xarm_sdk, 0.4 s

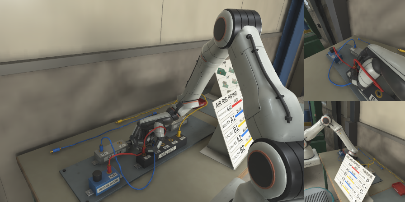R 539 -41 64, -31 56 -77, 87 49 0, 0, tips 25 50 154, 26 80 156, 9 62 102, -14 57 91, -30 56 82. Base. Camera 3 441 627, 66 -63 -42, -67 -74 5
arm.set_servo_cartesian([539.2, -41.2, 63.8, 180.0, -39.9, 119.4])
arm.set_gripper_position(0)
arm.move_thumb(24.7, 49.9, 153.9)
arm.move_index(25.7, 80.4, 156.5)
arm.move_middle(9.0, 61.7, 101.5)
arm.move_ring(-14.4, 56.9, 91.2)
arm.move_little(-30.1, 56.1, 81.7)
base.move(0.0, 0.0, 0.0)

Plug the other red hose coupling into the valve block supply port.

arm.set_servo_cartesian([537.9, -41.2, 58.2, 178.7, -36.1, 120.5])
arm.move_thumb(27.7, 72.5, 142.2)
arm.move_index(30.9, 57.6, 142.6)
arm.move_middle(9.1, 61.8, 94.5)
arm.move_ring(-14.3, 57.8, 85.0)
arm.move_little(-29.8, 57.7, 76.4)
base.move(0.0, -0.1, 0.0)
